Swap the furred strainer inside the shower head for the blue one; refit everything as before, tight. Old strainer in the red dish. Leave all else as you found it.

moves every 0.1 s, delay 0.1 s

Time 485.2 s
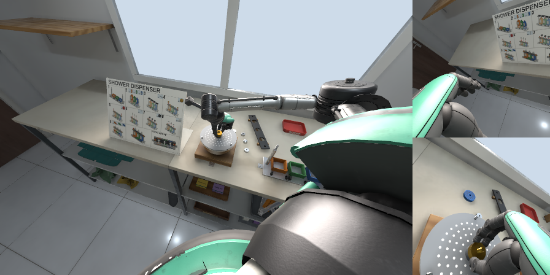C546 R521606361501600500558500581022t515528624i524564625m506567625r490540562l479540556e588542322 L415539280499600500553500415096t515512623i521394624m504394625r487393622l472396602e384529197 E468545

R500500499500474501500i498492498m500493498r500500497l500500498
R500500499500470500500t500517495i498492498m500493498l500500498
R500500499500468500500t499519494i498490497m500492497r500501497l500500498
R500500499500471500500t498519494l500501498
R501500499500482500500l500501498
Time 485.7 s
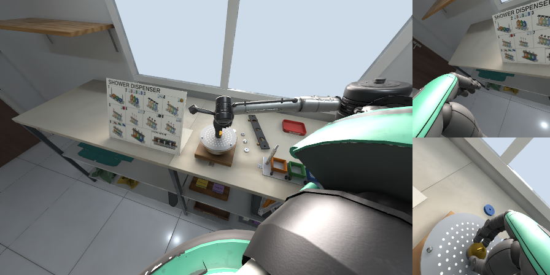C546 R521606361500600500514500599021t517529624i524564625m506566625r490541558l479540553e597540315 L415539280499600500553500415096t515512623i521394624m504394625r487393622l472396602e384529197 E468545

Rr499501499
Rm500491497l500501499
hold
Rt498519494r500501499
R501500500500495500500
R501501500500486500500
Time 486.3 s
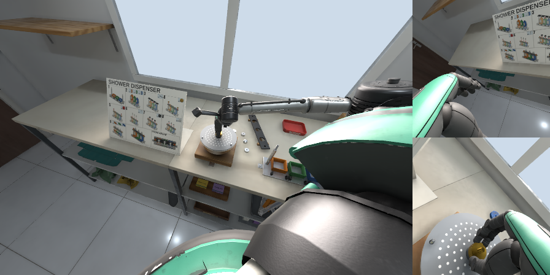C546 R521606361500600500504500600021t517529624i524564625m506566625r490542557l478542551e601538313 L415539280499600500553500415096t515512623i521394624m504394625r487393622l472396602e384529197 E468545

R501501499500470500500
R501501499499456500500
R502501499499450500500
R502501499500454501500
R502501500500458501500
